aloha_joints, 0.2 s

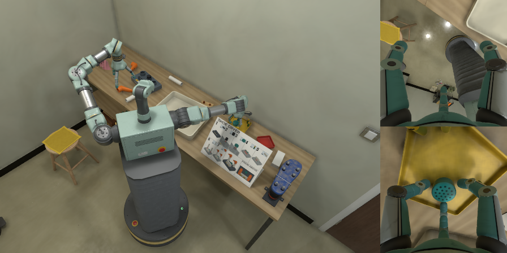R joints 24 89 -65 60 -84 64 3, 240 -745 24, 0 0 -100, -55 84 0, 61, tips 0 -38 146, 34 19 147, -33 19 147. L joints 117 16 -92 77 -110 126 -71, 513 54 424, 0 0 -100, 0 -100 0, 142, tips 0 82 147, 71 -41 147, -71 -41 147. Torso joints 412. Base. Camera -836 91 1429, 61 -25 -75, -33 -94 5
[2.039, 0.273, -1.602, 1.340, -1.925, 2.197, -1.244, 1.00, 0.000, 0.082, 0.147, 0.071, -0.041, 0.147, -0.071, -0.041, 0.147, 0.415, 1.562, -1.130, 1.053, -1.472, 1.119, 0.047, 0.43, 0.000, -0.038, 0.146, 0.034, 0.019, 0.147, -0.033, 0.019, 0.147, 0.412, 0.000, 0.000, 0.000]

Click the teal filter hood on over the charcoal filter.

[2.039, 0.272, -1.602, 1.340, -1.925, 2.197, -1.244, 1.00, 0.000, 0.082, 0.147, 0.071, -0.041, 0.147, -0.071, -0.041, 0.147, 0.416, 1.562, -1.130, 1.053, -1.473, 1.119, 0.047, 0.37, 0.000, -0.034, 0.147, 0.029, 0.016, 0.147, -0.029, 0.016, 0.147, 0.412, 0.000, 0.000, 0.000]
